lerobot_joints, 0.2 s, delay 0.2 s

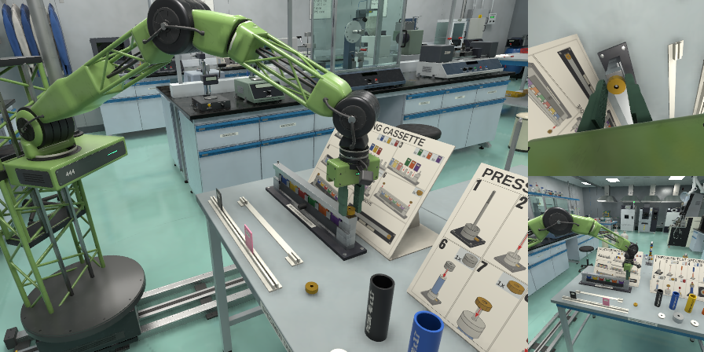R joints 7 62 58 0 60 -134, 1105 -123 107, 0 0 -100, -79 -61 0, 29. Torso joints 628. Base. Camera 1138 -853 519, -29 87 -40, 95 30 -4
{"j1.pos": 6.7, "j2.pos": 61.7, "j3.pos": 57.9, "j4.pos": 0.0, "j5.pos": 60.4, "j6.pos": -134.3, "grip.pos": 28, "t1.pos": 628.4, "forward.pos": 0.0, "left.pos": 0.0, "turn_left.pos": 0.0}

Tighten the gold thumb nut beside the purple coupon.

{"j1.pos": 6.7, "j2.pos": 61.7, "j3.pos": 57.9, "j4.pos": 0.0, "j5.pos": 60.4, "j6.pos": -130.8, "grip.pos": 0, "t1.pos": 628.4, "forward.pos": 0.0, "left.pos": 0.0, "turn_left.pos": 0.0}
